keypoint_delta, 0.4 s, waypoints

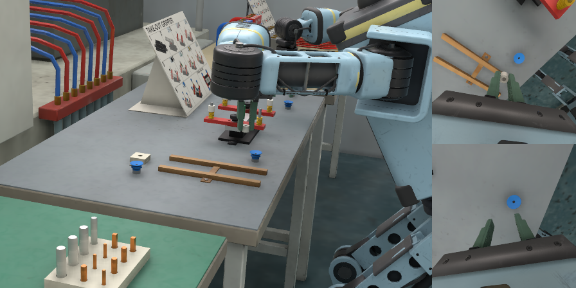R 248 521 2064, 0 100 -1, 100 0 8, 46. L 102 475 1539, 0 100 0, 99 0 15, 17. Base. Camera 581, 2 32 95, 100 -6 0

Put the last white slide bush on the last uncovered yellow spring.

R526511527 L513481598492501501506501503 B500500500
